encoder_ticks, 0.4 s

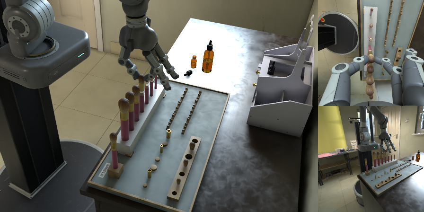R joints -17 -1 0 137 -12 46 -6, 399 103 209, 7 3 -100, 98 17 7, 12, tips 0 -18 174, 30 103 173, 0 18 177, -30 97 176. Torso joints 718. Base. Camera 893 -697 865, -36 68 -64, 87 49 3
1855,2037,2045,3609,1917,2569,1984,12,0,-18,174,30,103,173,0,18,177,-30,97,176,718,0,0,2048

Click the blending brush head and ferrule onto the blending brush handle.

1856,2059,2045,3616,1926,2537,1992,0,0,19,151,30,108,170,0,-40,134,-30,97,176,718,0,0,2048
